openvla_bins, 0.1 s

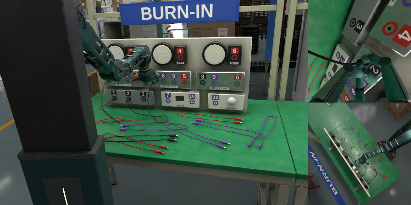R -11 -110 1546, 26 33 91, 14 -94 30, 22, tips 0 30 106, 12 7 149, -13 7 149. Base. Camera 676, -7 -92 -39

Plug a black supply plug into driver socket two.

129 127 130 128 128 128 13 128 128 128 128 128 128 128 128 128 128 128 128
